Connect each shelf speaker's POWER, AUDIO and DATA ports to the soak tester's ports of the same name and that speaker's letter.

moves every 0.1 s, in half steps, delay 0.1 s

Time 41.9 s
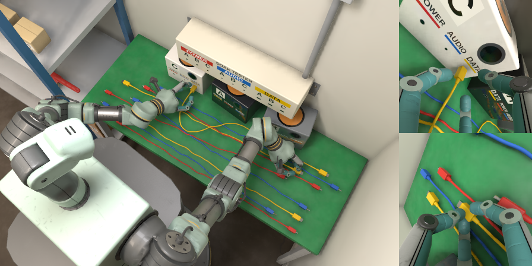C567 R574837355558574466436567537009t500492646i520504646m492503647e506772317 L474822428562547563532411534044t500529647i526485647m473484647e370777385

R503470492t500506497i487499496m510495494 L486482483
R501462494i489498496
R496464498t500502499i491499497m508497496
hold
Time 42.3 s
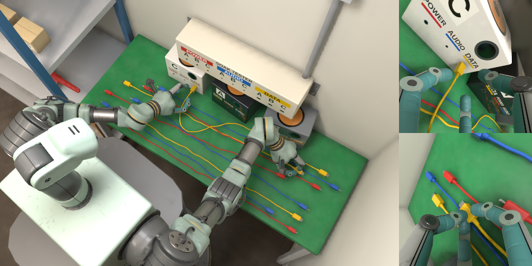C567 R575832355558575467436567538007t500495645i518507646m491503647e504775314 L472819425562547563532412534044t500530647i526485647m474485647e367776384

R500486498
Ri492498497
hold
R500498496
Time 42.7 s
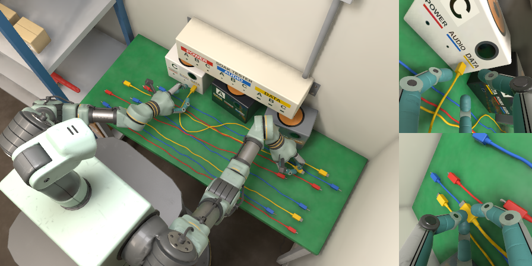C567 R575830355558574467436567538007t500495645i518507646m490503647e504775315 L472819425562547563532412534044t500530647i526485647m474485647e366776384

hold
hold
Ri492497497
R498498496
hold
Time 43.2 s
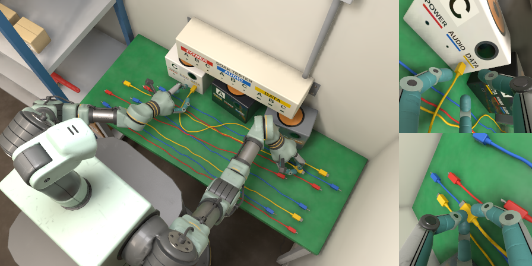C567 R575830355558574467436567538007t500495645i518507646m490503647e504775314 L472819425562547563532411534044t500530647i526485647m474485647e366776384

hold
hold
R496494498500494500500t500503498i490497496m511497494 L498496498500494500500
R492488499500486500500t500504498i489496496m512496494 L496496500498486500500
R486484501500476498500i489496495 L492498499496476500500
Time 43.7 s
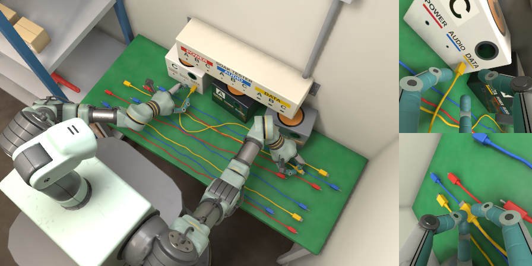C567 R574830355558574468435567536007t500495644i518507646m491503647e503776313 L471819425561547564531412534044t500530647i526485647m474485647e367777383

R480480502500468498500e486534452 L490498501494468499500
R474476504500460496500 L488498501494460499500
R471476505500456496500 L486498503494454499500
R471476507500452496500 L486498503492450499500
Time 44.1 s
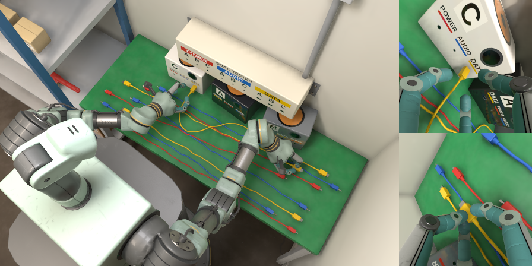C567 R571827356565574479430568524006t500495644i518507646m491503647e500783304 L470819426548549573524413542044t500530647i526485647m474485647e372783376

R471478507500452496500 L486500503492450501500
R473482507500450496500 L487500505492450501500
R473484507500452496500 L487500505492450501500
R475488508500452496500 L485500505494450499500
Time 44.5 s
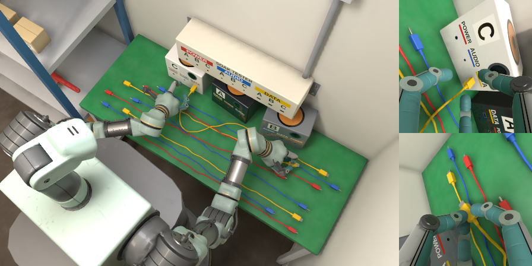C567 R567824358569572496428569506006t500495644i518507646m491503647e500787295 L467819427529552580512415551044t500530647i526485647m474485647e380788368

R477490508500452496500 L485500505494452499500
R477492508500450496500 L485502507494452499500
R479492508500450496500m512495493 L487500507492450499500
R479496508500452498500 L487500507492450499500
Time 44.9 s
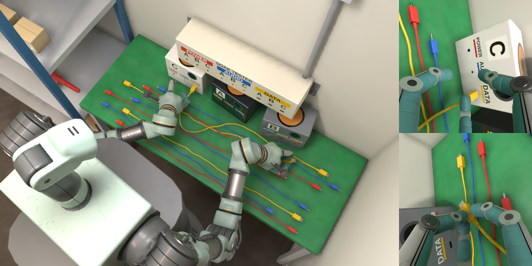C567 R563823360569570518432571484006t500495644i518507646m491503647e505789280 L464820428503556583495417556044t500530647i526485647m474485647e397792357

R479496508500452498500 L487502507492450499500
R479498508500452498500 L487504507492452499500
R479500508500450496500 L485504509492452499500
R481500508500450496500 L485506509492450499500
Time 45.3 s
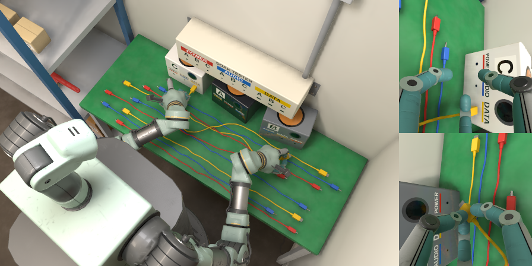C567 R560822362563570534438572468006t500495644i518507646m491503647e511787273 L461821430483559579480420556044t500530647i526485647m474485647e408791353

R483500506500450496500m512496494 L483508508492450499500e581472510
R483500506500452496500 L485510509492450499500e574468523
R485504507500452496500 L483512510492452499500
R487506507500452496500m512496493 L483516512492452499500
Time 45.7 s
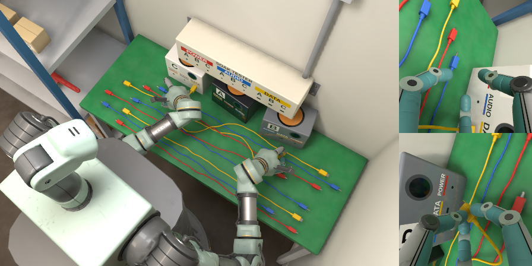C567 R557823364553568551452573452006t500495644i518507646m491503647e520783264 L458823431461563568464422552044t500530647i526485647m474485647e421788353

R489510507500452498500 L481520512492452499500
R495512512500454498500i489497495 L481520510494456499500
R502512520500460498500 L483522508494460499500
R509510529500472498500i488497495m513496493 L485520507494468499500
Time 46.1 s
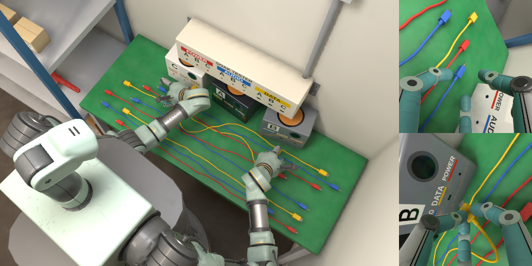C567 R555825366536567565470574440006t500495644i518507646m491503647e532774259 L455827433443565550450424542044t500530647i526485647m474485647e435780359

R513506535500482498500m512496494 L487516505496476500500
R509502527 L490508503
hold
hold
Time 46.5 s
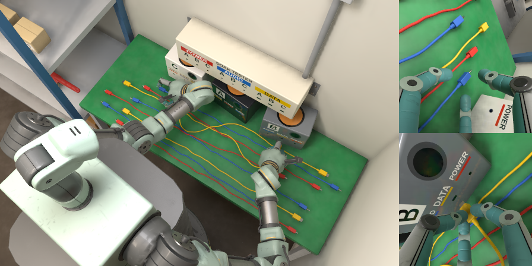C567 R557827371530567568477574437006t500495644i518507646m491503647e536772262 L453830433437566541445425537044t500530647i526485647m474485647e438777363

hold
hold
Rt500503499
hold
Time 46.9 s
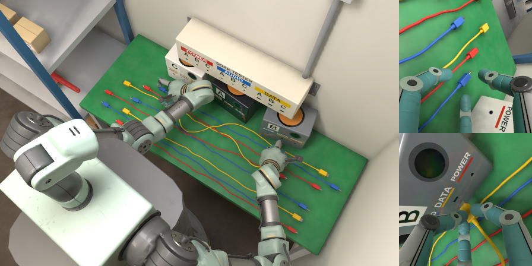C567 R557827371530567568478574437006t500495644i517507646m491503647e536771263 L453830433437566541444425536044t500530647i526485647m474485647e438777363

Rm513496493
R496496504 L496498502
L494498501
R496496504
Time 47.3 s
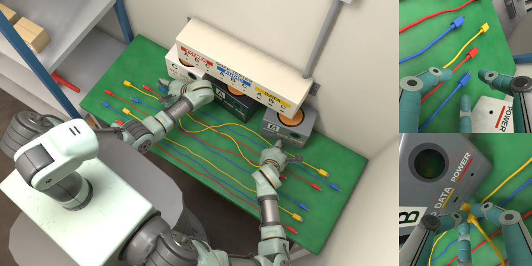C567 R557827372530567568478574437006t500496645i517507646m491503647e536771263 L453830433437566541444425536044t500530647i526485647m474485647e438777363

hold
hold
hold
R497498506502492500500
R501496510504486500500
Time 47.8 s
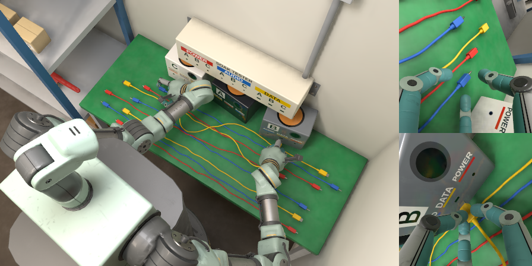C567 R557827372530567568478574437006t500496645i517507646m491503647e536771263 L453830434437566541444425536044t500530647i526485647m474485647e438777363

R505496513
R505496513502492500500
R503496512
R501496510
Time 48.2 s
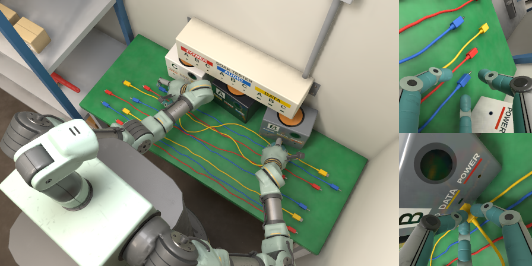C567 R558827374525566571481575437006t500496645i517507646m491503647e538769264 L453830434437566541444425536044t500530647i526485647m474485647e438777363

hold
R500496504
Rt500504498i487496495m514495492
Rt500505497i486495494m516494491
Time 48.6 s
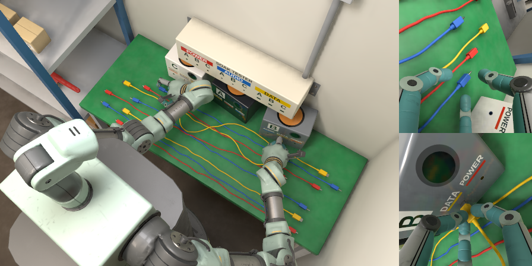C567 R558827375525566571482575437006t500496645i517507646m491504647e539769266 L452830433437566541444425536044t500530647i526485647m474485647e438777363

Ri485494493m517493490
hold
R500496504t500509494i478490488m523489484
R501496506t500513492i474488484m526487480
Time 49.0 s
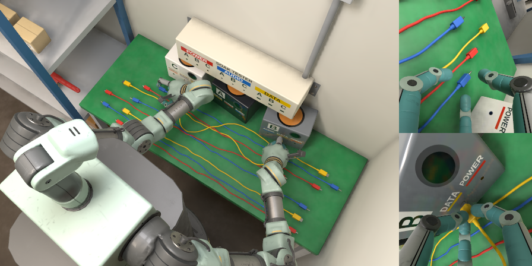C567 R558827375525566571482575437005t500497644i517507646m491504647e539769266 L453830433437566541444425536044t500530647i526485647m474485647e438777363

R501498508500500498500m527487480
R501498508
R501498510m527487480
Rt499510493i474489484
